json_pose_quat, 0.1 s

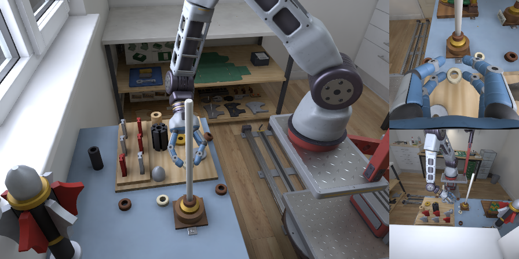R 711 35 87, 0 79 -61, 100 -1 -1, 32, tips 18 -24 146, 18 24 146, -18 24 147, -18 -24 147. Base. Camera 790 617 686, -13 -77 -63, -99 16 1
{"arm": {"position": [0.711, 0.035, 0.087], "rotation": [0.314, -0.641, -0.629, -0.309], "gripper": 0.032, "thumb": [0.018, -0.024, 0.146], "index": [0.018, 0.024, 0.146], "middle": [-0.018, 0.024, 0.147], "ring": [-0.018, -0.024, 0.147]}, "base": [0.000, 0.000, 0.000]}

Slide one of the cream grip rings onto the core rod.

{"arm": {"position": [0.711, 0.035, 0.090], "middle": [-0.018, 0.023, 0.146], "ring": [-0.018, -0.023, 0.146]}}
